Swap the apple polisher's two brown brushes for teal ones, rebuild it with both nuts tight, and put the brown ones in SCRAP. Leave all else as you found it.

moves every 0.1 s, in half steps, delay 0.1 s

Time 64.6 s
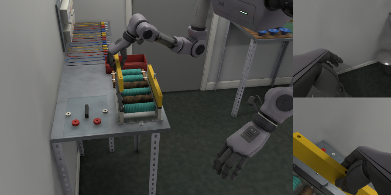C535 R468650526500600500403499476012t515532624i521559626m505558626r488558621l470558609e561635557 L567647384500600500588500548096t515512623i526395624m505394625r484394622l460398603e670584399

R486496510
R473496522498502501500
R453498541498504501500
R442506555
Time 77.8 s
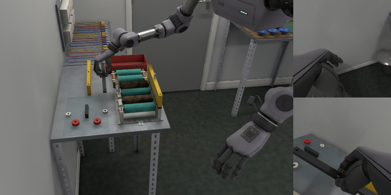C535 R444682558502597475403496476012t516533624i522560625m505559625r488558622l470559609e543620599 L567647384500600500588500548096t515512623i526395624m505394625r484394622l460398603e670584399

R479578563
R484578548500500500500t502531487
R492570525
R496556509
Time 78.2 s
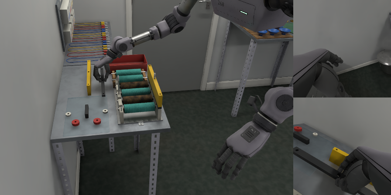C535 R440697568502597474403495476012t515532624i522560625m505559625r488558622l470559609e537620595 L567647384500600500588500548096t515512623i526395624m505394625r484394622l460398603e670584399

R500542500
R500530500
R500514500
hold
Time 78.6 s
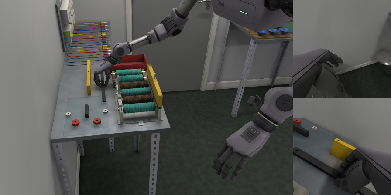C535 R440704568502597474403495476012t515532624i522560625m505559625r488558621l470559609e535622591 L567647384500600500588500548096t515512623i526395624m505394625r484394622l460398603e670584399

hold
R500500500t502524491i499487495m500493497r500496499
Rt500509498i500495499m500497499r500499500
Rt500499500i500501500m500501500r500501500
Rl500501500
